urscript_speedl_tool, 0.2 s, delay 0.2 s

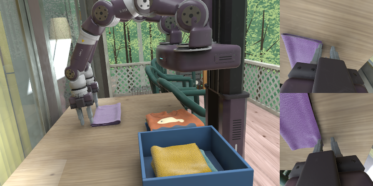R -282 347 1118, 8 100 1, -99 8 -9, 30. L -263 348 893, 9 100 0, -99 9 -9, 29. Base. Camera 373, -2 26 97, 100 8 0

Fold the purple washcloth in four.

speedl(in_tool([0.000, 0.000, 0.000, 0.00, 0.00, 0.00]), a=5) # right
rq_move(173) # right
speedl(in_tool([0.000, 0.000, 0.000, 0.00, 0.00, 0.00]), a=5) # left
rq_move(175) # left
set_base([0.000, 0.000, 0.00])
